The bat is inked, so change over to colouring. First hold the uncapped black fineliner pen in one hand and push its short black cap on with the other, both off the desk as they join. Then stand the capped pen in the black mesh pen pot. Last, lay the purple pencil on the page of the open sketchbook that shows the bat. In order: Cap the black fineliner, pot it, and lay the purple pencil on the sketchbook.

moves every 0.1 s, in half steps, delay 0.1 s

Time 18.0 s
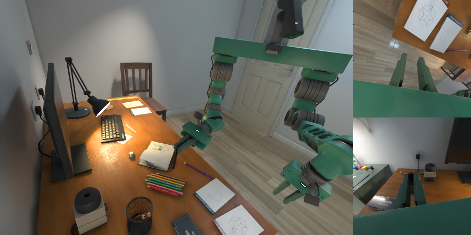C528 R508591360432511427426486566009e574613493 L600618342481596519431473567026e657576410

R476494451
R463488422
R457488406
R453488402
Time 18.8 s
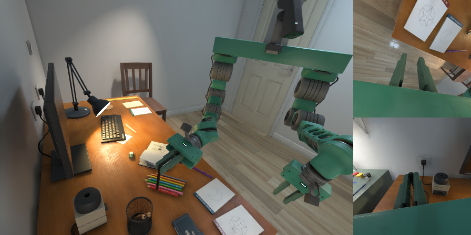C528 R493588331432510427427486567009e565602468 L600618342481596519431473567026e657576411

R465516459
R481510479
R493506493
hold
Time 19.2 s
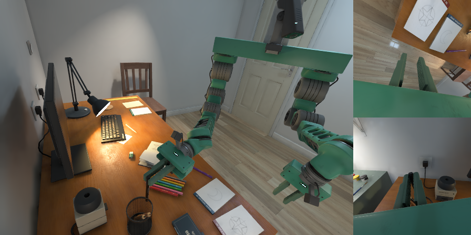C528 R487590324432510427427486567009e561596459 L600618342481596519431473567026e657576410

hold
hold
R501512501
R503528503
R503550503
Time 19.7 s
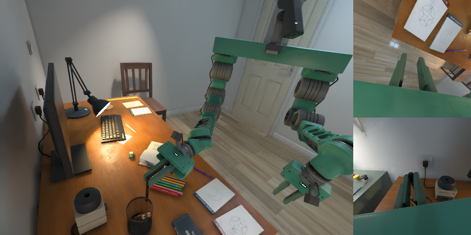C528 R488591324432510427427486567009e561597459 L600618342481596519431473567026e657576410

R501560501
R501568501
R500568500
R501566499
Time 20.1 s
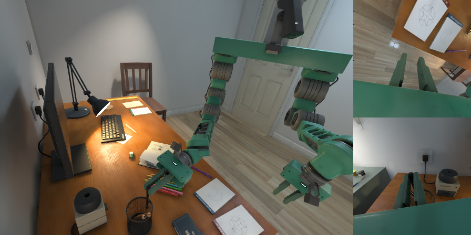C528 R488604325432510427427486567009e562601461 L600618342481596519431473567026e657576410

R500560500
R500548500
R500540500
R500528500
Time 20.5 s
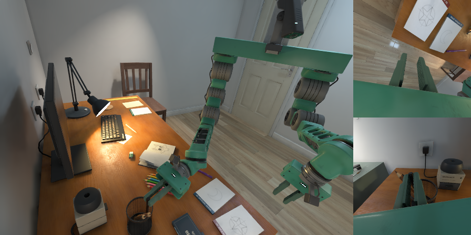C528 R488615325432510427427486567009e561604460 L600618342481596519431473567026e657576410

R500520500
R500512500
hold
hold
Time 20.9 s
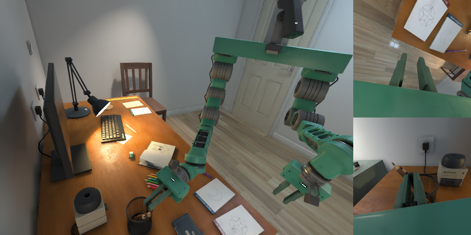C528 R488619325432510427427486567009e561605460 L600618342481596519431473567026e657576410

hold
R500500500500500500512
hold
hold
hold
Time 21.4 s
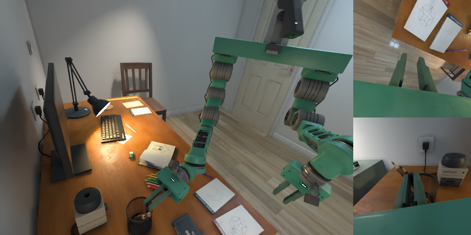C528 R488619325432510427427486567013e561605460 L600618342481596519431473567026e657576410

hold
hold
R503498503
R511494512
R523490525
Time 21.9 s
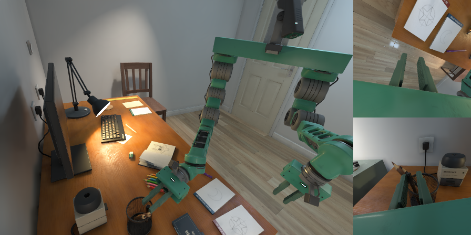C528 R488618325432510427427486567022e562605461 L600618342481596519431473567026e657576410

R539490542500500497500
R549490556500502489500
R554498567500506470500
R555508571500508453500
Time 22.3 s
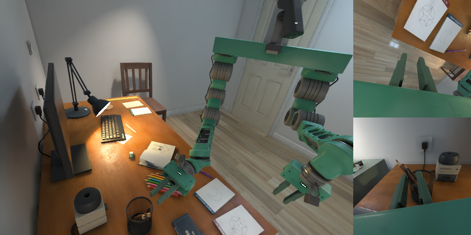C528 R495617332432513428426488567022e566609469 L600618342481596519431473567026e657576410

R553520568501512442500
R549526567502514435500
R547528565502518432500
R549528564504522434500
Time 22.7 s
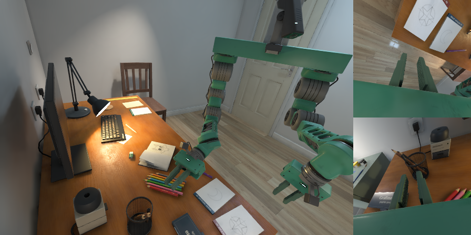C528 R505620346436537432432514572022e570611479 L600618342481596519431473567026e657576410

R550528566507528437500
R549528567508530438500
R550526568509534439500
R550528571512536442500
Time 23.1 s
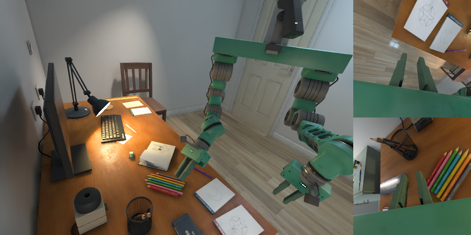C528 R516626361449567446460538584022e572609484 L600618342481596519431473567026e657576410

R551524570513540444500
R551526573515542445500
R550522571517544448500
R551522573520546451500
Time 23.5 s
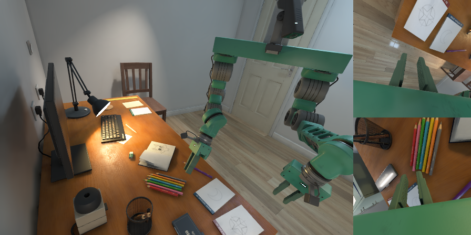C528 R526630375466587463498538592022e571607484 L600618342481596519431473567026e657576410

R553520571523548454500
R553522571527548456500
R551522573530550459500
R548526570530548464500
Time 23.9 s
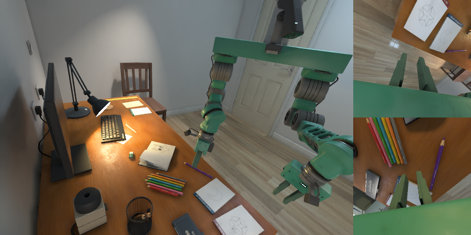C528 R537634389486598485536519591022e571604484 L600618342481596519431473567026e657576410

R535534549522536477500e498486507 Le500502500
R520542528515520486500
R508530512
hold
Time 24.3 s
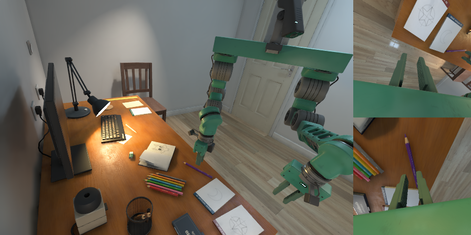C528 R543641397499600500556501583022e571603485 L600618342481596519431473567026e657577410

hold
hold
hold
R499524499
R496548498
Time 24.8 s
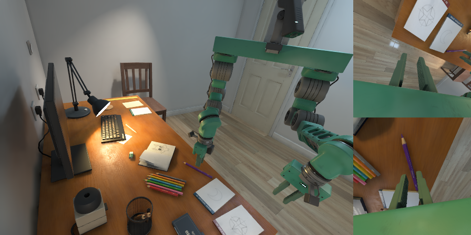C528 R543641398500600500556500583022e571603485 L600618342481596519431473567026e657577410

R497558500
R499546499499502499479
R500530500
R500514500500500500500
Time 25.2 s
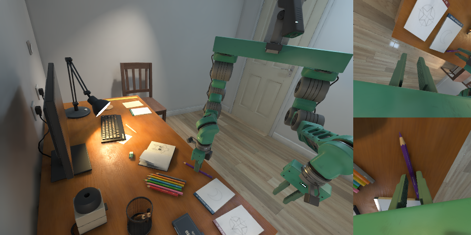C528 R543651397500600500556500583022e571607486 L600618342481596519431473567026e657577410

R500504500
R500502500
hold
hold
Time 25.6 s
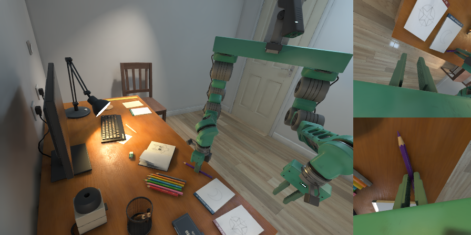C528 R543653397500600500556500583011e571607486 L600618342481596519431473567026e657577410

R500474500
R497448503
R484422509499496501500
R467420526500492500500
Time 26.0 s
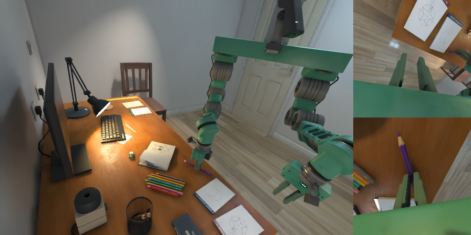C528 R542646398500600500556500583010e570604486 L600618342481596519431473567026e657577410

R443436542500488500500
R426466555501484499500
R416488565503480500500
R413496568501480501500
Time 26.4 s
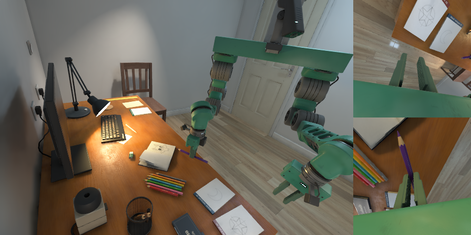C528 R531635406500600500548500588010e568600489 L600618342481596519431473567026e657577410

R411500566501480501500
R413500565500480500500
R413500565500480500500
R416502565501480501500
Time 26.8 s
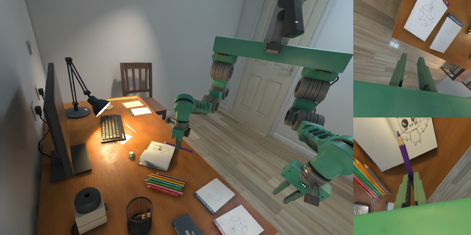C528 R513635419500600500535500594010e565599494 L600618342481596519431473567026e657577410

R421514559501482501500
R433526549501484501500
R458538531
R484538512
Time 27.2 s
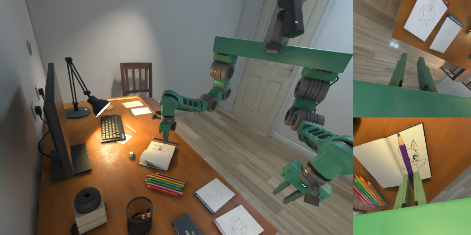C528 R498638430500600500524500597010e562600496 L600618342481596519431473567026e657577410

R499528501
hold
hold
hold
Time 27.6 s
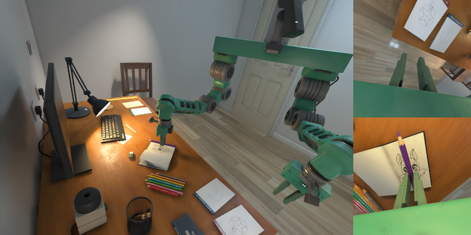C528 R498643431500600500524500597010e563601496 L600618342481596519431473567026e657577410

R500518500
R500534500
R500538500
R500528500
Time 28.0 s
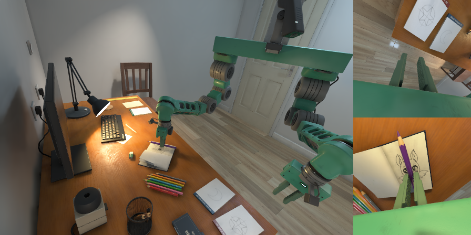C528 R498647431500600500524500597010e563603497 L600618342481596519431473567026e657577410

R500516500
hold
hold
R500500500500500500510
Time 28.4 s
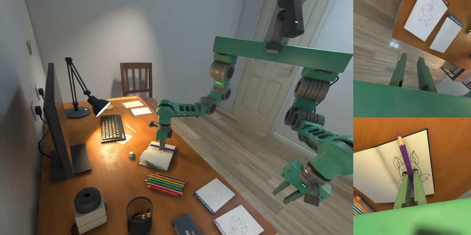C528 R497650431500600500524500597010e563604497 L600618342481596519431473567026e657577410

hold
R500498500
hold
hold
hold
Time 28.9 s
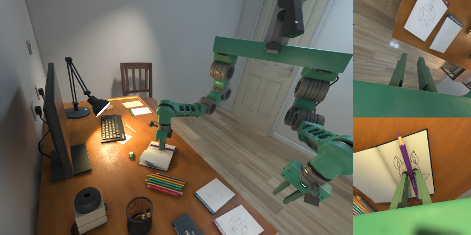C528 R497650431500600500524500597020e563604497 L600618342481596519431473567026e657577410

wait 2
R500494500500500500530
R501472501499500501500
R504446507496500501500
R511422520488500505500
R519412535481500509500
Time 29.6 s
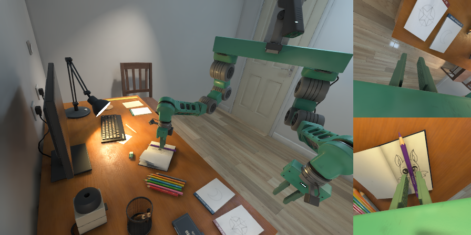C528 R498643432499600498524502597021e565602499 L600618342481596519431473567026e657577410

R525406545477500513500
R527410543478500512500
R516438526486500508500
hold
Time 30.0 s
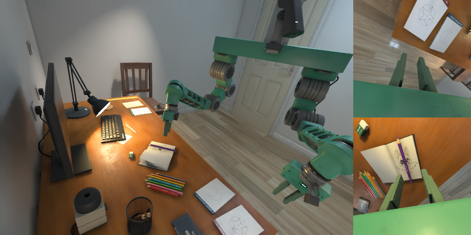C528 R503625440490598483523518596050e573602508 L600618342481596519431473567026e657577410

R500498500
hold
hold
hold
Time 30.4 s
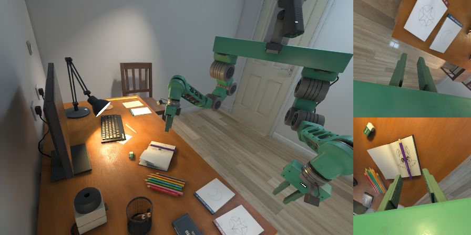C528 R503623440490598482523520595050e574602508 L600618342481596519431473567026e657577410

hold
hold
hold
hold
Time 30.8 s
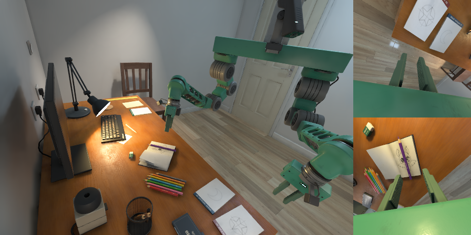C528 R503623440490598482523519595050e573602508 L600618342481596519431473567026e657577410

hold
hold
hold
hold
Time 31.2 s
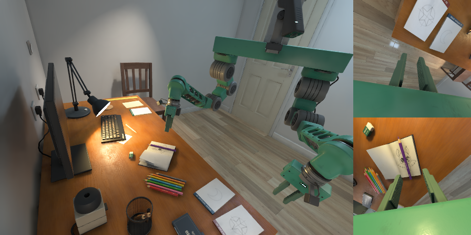C528 R503623440490598482523519595050e573602508 L600618342481596519431473567026e657577410

done
